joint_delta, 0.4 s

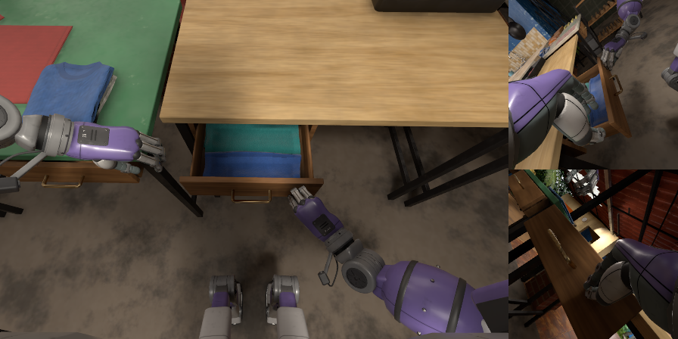R joints 11 47 -53 102 -126 -36 128, 321 -104 718, 73 25 -64, 39 62 69, 0, tips 14 40 124, 22 49 125, 4 50 125, -11 43 117. L joints 98 86 -102 122 119 -37 -74, 340 227 862, 7 -14 -99, -15 98 -15, 34, tips 15 -23 124, 21 -71 125, 4 -71 125, -12 -72 122. Torso joints 427. Base. Head 0 66. Camera 146 0 1285, 41 0 -91, 0 -100 0

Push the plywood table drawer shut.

R550493497477507526528500t501504499i499502500m500501500r498508505 L500498500498500499501501t500500500i500500500m500500500 B500500500
